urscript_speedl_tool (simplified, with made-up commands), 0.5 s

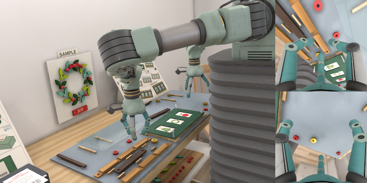R 279 410 1293, -1 100 0, 60 1 80, 142, tips 0 -82 146, 71 41 147, -71 41 146. L -47 423 866, -1 100 1, -79 -2 61, 45, tips 0 30 147, 26 -15 146, -26 -15 146. Base. Camera 492, -3 28 96, 100 9 0

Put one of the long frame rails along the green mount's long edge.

right: speedl(in_tool([0.000, -0.001, 0.000, 0.00, 0.00, 0.00]), a=5)
right: rq_move(0)
right: set_thumb([0.000, 0.000, 0.000])
right: set_index([0.000, 0.000, 0.000])
right: set_middle([0.000, 0.000, 0.000])
left: speedl(in_tool([0.127, -0.013, 0.004, 0.02, 0.00, 0.02]), a=5)
left: rq_move(174)
left: set_thumb([0.000, 0.000, 0.000])
left: set_index([0.000, 0.000, 0.000])
left: set_middle([0.000, 0.000, 0.000])
set_base([0.000, 0.000, 0.000])
